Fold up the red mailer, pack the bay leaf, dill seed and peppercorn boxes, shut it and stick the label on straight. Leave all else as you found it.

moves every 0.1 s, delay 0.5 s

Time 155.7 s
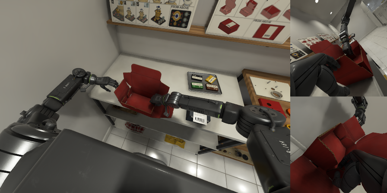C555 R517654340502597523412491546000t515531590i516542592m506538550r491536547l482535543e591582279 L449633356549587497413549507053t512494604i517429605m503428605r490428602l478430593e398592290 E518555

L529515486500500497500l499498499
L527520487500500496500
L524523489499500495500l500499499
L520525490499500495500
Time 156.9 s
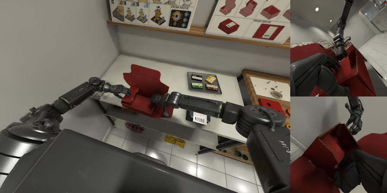C555 R517654340502597523412491546000t515531590i516542592m506538550r491536547l482535543e591582279 L468644347557582494419557509055t512494604i518426606m503427605r490428602l478432593e401598289 E518555

Lt501491500i499503500m500504500r500502500l499498498
L502503500501503504500i500503500m500505500
L503505501501506508500
L504507502502508514500
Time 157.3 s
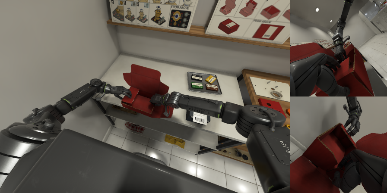C555 R517654340502597523412491546000t515531590i516542592m506538550r491536547l482535543e591582279 L468645347557582494419558509053t512492604i518426605m503427605r490430602l478432593e402598289 E518555

L505507502503509518500t500493500
L505506502504508518500
L504505501504507517500t499495500r500501500
L504504501503506515500r500502500
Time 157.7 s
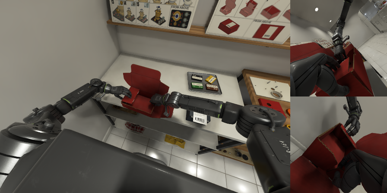C555 R517654340502597523412491546000t515531590i516542592m506538550r491536547l482535543e591582279 L468646347555583493417555511051t513490604i518427605m503427605r490432602l477431592e402598290 E518555

L503504501503505514500t498493499i500503500m500504500l500503500
L502505502504506516500
L502505502505507518500m500504500
L501505503506506519500t498494499i500502500m500504500r500502500l500502500
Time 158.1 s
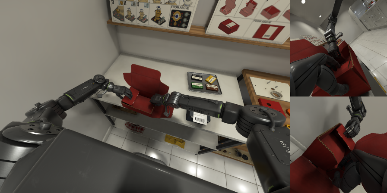C555 R517654340502597523412491546000t515531590i516542592m506538550r491536547l482535543e591582279 L469648348539592492410540520046t513488605i518429605m503429605r490432602l477430591e403595295 E518555

L500505502506504518500i500502500m500504500l500502500
L499506502505502516500t500495500i500503500m500504500r500502500l500503500
L499507501504500513500t500495500m500504500r500502500
L499507501503500509500i500503500l500502500
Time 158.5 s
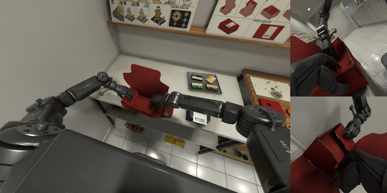C555 R517653340502597523412491546000t515531590i516542592m506538550r491536547l482535543e591582279 L468649348523597493407524527040t512485604i518432605m503432605r490433602l477433591e404593298 E518555

L498507501502501506500t501495499i500503499m500504500l500503500
L497507500500505504500
L495507499497509503500t501496500i500502500m500504500l500503500
L496506498496508503500t501496500i500502500e510499510
